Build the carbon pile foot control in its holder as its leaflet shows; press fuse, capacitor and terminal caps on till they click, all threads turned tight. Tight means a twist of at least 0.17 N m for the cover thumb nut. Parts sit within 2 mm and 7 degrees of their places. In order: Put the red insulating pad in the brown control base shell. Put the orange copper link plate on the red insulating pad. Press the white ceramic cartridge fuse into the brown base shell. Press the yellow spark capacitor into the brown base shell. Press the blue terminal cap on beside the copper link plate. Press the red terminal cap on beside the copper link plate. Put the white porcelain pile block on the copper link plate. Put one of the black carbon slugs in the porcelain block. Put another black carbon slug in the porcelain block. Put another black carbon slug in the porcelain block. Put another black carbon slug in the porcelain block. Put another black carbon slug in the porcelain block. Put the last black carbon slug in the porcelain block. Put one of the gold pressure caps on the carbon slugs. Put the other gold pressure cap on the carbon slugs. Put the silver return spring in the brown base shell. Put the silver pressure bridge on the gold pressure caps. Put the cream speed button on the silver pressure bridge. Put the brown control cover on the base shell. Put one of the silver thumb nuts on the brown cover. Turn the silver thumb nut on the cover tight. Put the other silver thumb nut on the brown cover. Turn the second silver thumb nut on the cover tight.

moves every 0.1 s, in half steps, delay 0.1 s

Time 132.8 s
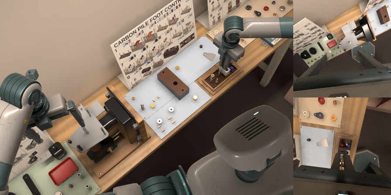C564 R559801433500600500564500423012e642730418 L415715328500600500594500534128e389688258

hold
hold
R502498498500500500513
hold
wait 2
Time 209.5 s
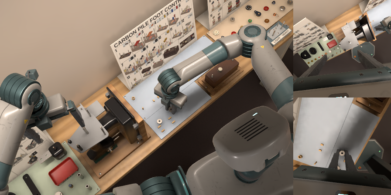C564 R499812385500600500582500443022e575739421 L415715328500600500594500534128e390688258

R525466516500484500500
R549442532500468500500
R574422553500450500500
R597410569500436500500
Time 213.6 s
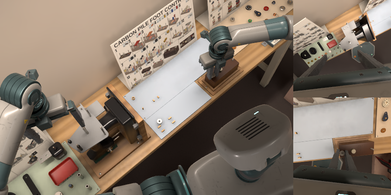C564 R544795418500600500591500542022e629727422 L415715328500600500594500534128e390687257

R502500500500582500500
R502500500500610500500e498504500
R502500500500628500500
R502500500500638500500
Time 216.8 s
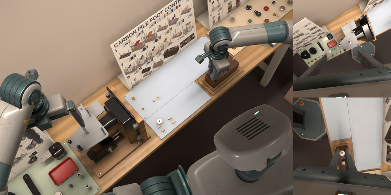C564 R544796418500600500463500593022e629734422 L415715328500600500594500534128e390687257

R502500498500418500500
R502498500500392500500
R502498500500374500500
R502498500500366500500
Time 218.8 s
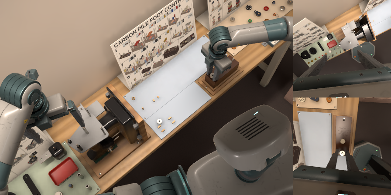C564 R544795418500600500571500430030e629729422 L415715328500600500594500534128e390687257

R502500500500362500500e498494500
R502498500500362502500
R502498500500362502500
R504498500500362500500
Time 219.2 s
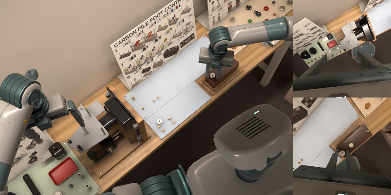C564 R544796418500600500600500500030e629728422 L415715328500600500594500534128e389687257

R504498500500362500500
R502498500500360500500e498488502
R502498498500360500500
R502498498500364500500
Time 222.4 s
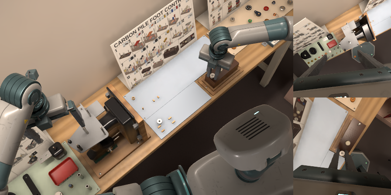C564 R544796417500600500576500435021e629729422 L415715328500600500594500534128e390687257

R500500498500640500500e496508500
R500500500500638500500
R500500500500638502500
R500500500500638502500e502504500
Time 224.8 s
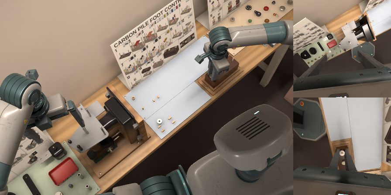C564 R544796418500600500463500593020e629735422 L415715328500600500594500534128e389687257

R502500498500454500500e500492502
R502500498500418500500
R504498500500392500500
R504498498500374500500
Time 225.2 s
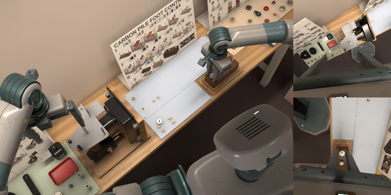C564 R544796418500600500438500579030e629734422 L415715328500600500594500534128e390687257

R502498498500366500500
R502498498500362500500
R502498500500362500500e502486502
R502498500500362502500
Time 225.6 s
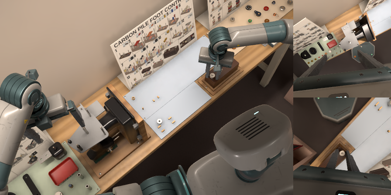C564 R544796417500600500400500506030e629733422 L415715328500600500594500534128e390687257

R502498500500362502500
R502498498500362500500
R502498498500362500500
R502498500500360500500
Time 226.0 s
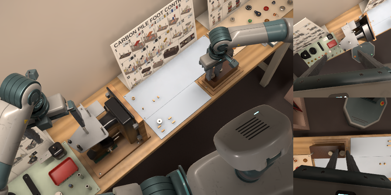C564 R544796417500600500418500443030e629731422 L415715328500600500594500534128e390687257

R502498500500360500500
R502498500500362500500e498492500
R502498498500362500500
R502498498500362500500
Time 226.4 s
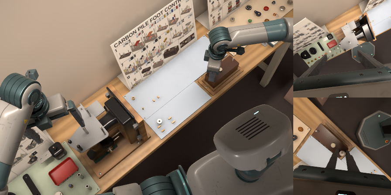C564 R544796418500600500482500402030e629731422 L415715328500600500594500534128e390687257

R502500498498362500500
R502500500498362500500
R502498500500362500500e500488502
R504498500500360502500
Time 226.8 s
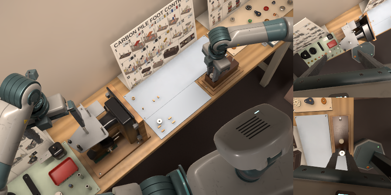C564 R544796417500600500564500423030e629729422 L415715328500600500594500534128e389687257

R504498500500360502500
R502498498500362500500
R502498498500362500500
R502498498500362500500
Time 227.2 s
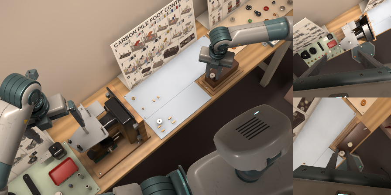C564 R544796417500600500599500490030e629728422 L415715328500600500594500534128e390687257

R502498498500362500500e498494500
R502498500500362500500
R502500500500360500500
R502500500500360500500
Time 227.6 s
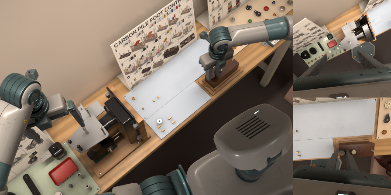C564 R544796417500600500578500562030e629727422 L415715328500600500594500534128e389687257

R502498500500364500500
R502498498500384500500e500490502
R502498498500408500500
R502498498500442500500
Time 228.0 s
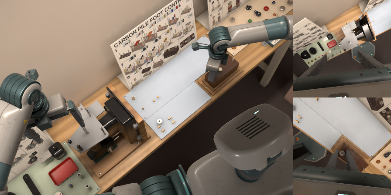C564 R544796418500600500527500596030e629727422 L415715328500600500594500534128e389687257

hold
R502498500500488502500
hold
hold
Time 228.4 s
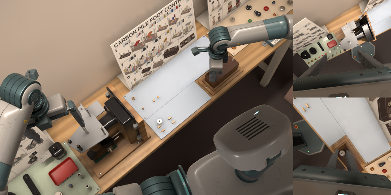C564 R544796417500600499508501600030e629726422 L415715328500600500594500534128e390687257

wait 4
R502500500
hold
hold
R502500500500522500469
R502498500500546500500
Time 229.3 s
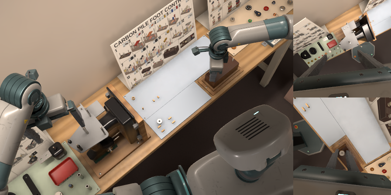C564 R544796418500600499511501599022e629726422 L415715328500600500594500534128e390687257

R502498500500580500500
R504498498500608500500
R504498498500626498500
R504498498500634498500
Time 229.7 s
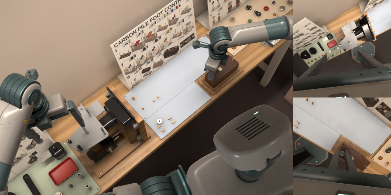C564 R544796418500600500559500580022e629727422 L415715328500600500594500534128e390687257

R502498498500638498500e494504500
R502498500500638500500
R502500500500638500500
R502500498500638500500e500502502
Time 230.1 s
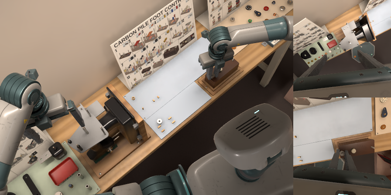C564 R544796418500600500599500517022e629728422 L415715328500600500594500534128e389687257

R502500498500640500500
R502500498500640500500
R502500498500640500500
R502500498500638500500
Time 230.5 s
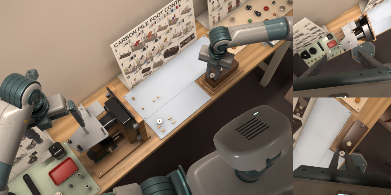C564 R544796418500600500582500442022e629729422 L415715328500600500594500534128e390687258

R502500498500638500500
R502500498500638500500
R502500498500638500500e498502500
R502500498500638500500
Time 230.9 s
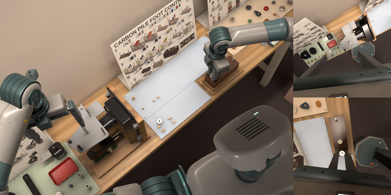C564 R544796418500600500518500402022e629730422 L415715328500600500594500534128e390687257

R502500500500638500500
R502500500500640500500
R502500500500640500500
R502500500500640500500
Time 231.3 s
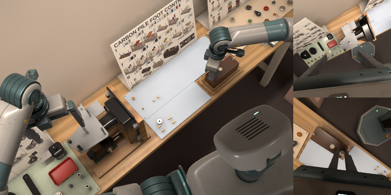C564 R544796418500600500444500417022e629731422 L415715328500600500594500534128e390687257

R502500500500638500500
R502500500500638500500e500504500
R502500500500638500500
R502500500500640500500
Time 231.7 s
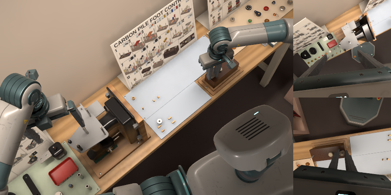C564 R544796418500600500404500470022e629732422 L415715328500600500594500534128e390687257

R502500500500640500500
R502500498500638500500
R502500498500638500500
R502500498500634500500e500504500
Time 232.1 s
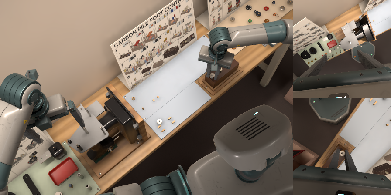C564 R544796418500600500416500554022e629734422 L415715328500600500594500534128e390687257

R502500498500618500500
R502500498500594500500
R502500498500560500500
hold
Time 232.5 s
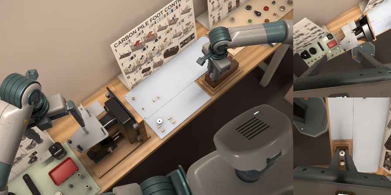C564 R544796418500600500455500589022e629734422 L415715328500600500594500534128e390687257

hold
hold
hold
hold
R504500500500478500510
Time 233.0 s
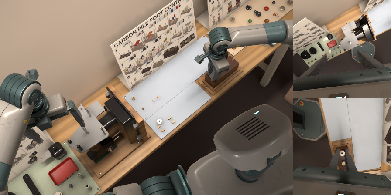C564 R544796418500600500463500593022e629734422 L415715328500600500594500534128e390687257

R504500500500454500508
R502500500500420500500
R502498500500392500500
R502498498500374500500
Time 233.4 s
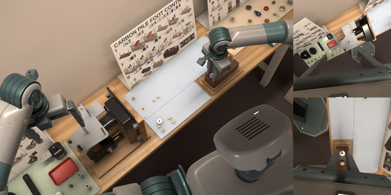C564 R544796418500600500444500583030e629734422 L415715328500600500594500534128e390687257

R502498498500366500500
R502498498500362502500e500490500
R502498500500362502500
R502498500500362502500
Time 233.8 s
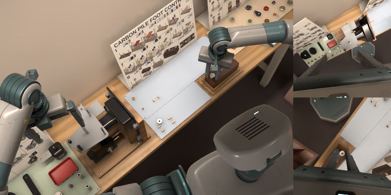C564 R544796417500600500401500516030e629733422 L415715328500600500594500534128e389687257

R502498500500362500500
R502498500500362500500
R502498500500360500500e498488502
R502498500500360500500
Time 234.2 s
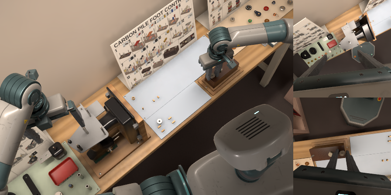C564 R544796418500600500413500451030e629732422 L415715328500600500594500534128e389687257

R502498498500362500500
R502498498500362502500
R502498498500362502500
R504498500500362500500
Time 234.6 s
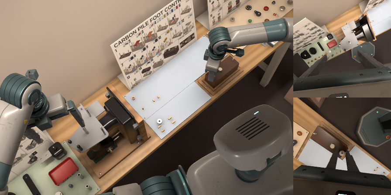C564 R544796418500600500473500404030e629730422 L415715328500600500594500534128e390687257

R504498500500362500500e498492500
R502498500500362500500
R502498500500362500500
R502500500500360500500
